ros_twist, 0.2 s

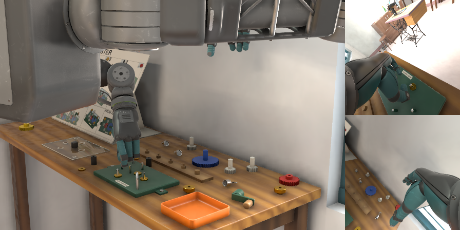R 514 -129 1134, 0 0 -100, 100 0 0, 96, tips 15 -12 123, 21 106 124, 4 106 125, -13 107 122. L 387 78 845, -1 0 -100, 68 73 0, 17, tips 17 -25 107, 17 -69 108, 7 -43 74, -10 -40 66. Base. Camera -546 -700 1278, 80 54 -24, 56 -83 -1

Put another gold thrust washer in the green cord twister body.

right_twist: {linear: {x: 0.000, y: 0.000, z: 0.000}, angular: {x: 0.00, y: 0.00, z: 0.00}}
right_gripper: {position: 0.096}
right_thumb: {thumb_x: 0.000, thumb_y: 0.000, thumb_z: 0.000}
right_index: {index_x: 0.000, index_y: 0.000, index_z: 0.000}
right_middle: {middle_x: 0.000, middle_y: 0.000, middle_z: 0.000}
right_ring: {ring_x: 0.000, ring_y: 0.000, ring_z: 0.000}
left_twist: {linear: {x: 0.003, y: -0.006, z: 0.002}, angular: {x: -0.02, y: 0.00, z: -0.71}}
left_gripper: {position: 0.017}
left_thumb: {thumb_x: 0.000, thumb_y: 0.000, thumb_z: 0.000}
left_index: {index_x: 0.000, index_y: 0.000, index_z: 0.000}
left_middle: {middle_x: 0.000, middle_y: 0.000, middle_z: 0.000}
left_ring: {ring_x: 0.000, ring_y: 0.000, ring_z: 0.000}
cmd_vel: {linear: {x: 0.000, y: 0.000}, angular: {z: 0.00}}
